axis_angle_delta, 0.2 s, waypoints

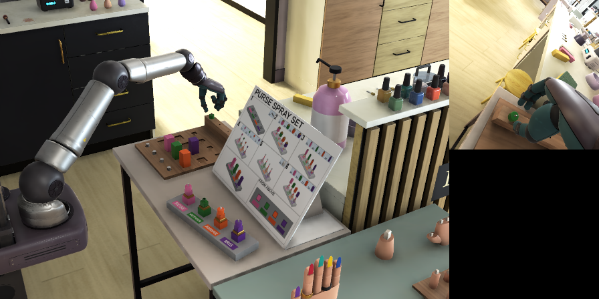R 724 334 98, 0 0 -100, 100 0 0, 28, tips 14 25 125, 24 68 125, 6 69 125, -10 40 66, -21 39 60. Base. Camera -84 -1344 1033, 39 76 -51, 89 -45 1

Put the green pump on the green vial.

position: 0.0 -0.1 -0.7; rotation: -0.91 0.31 0.29 0.1; thumb: 0.0 0.0 0.0; index: 0.0 0.1 0.0; middle: 0.0 -0.1 -0.1; ring: 0.0 0.0 0.0; little: 0.0 0.0 -0.1
base: 0.0 0.0 0.0
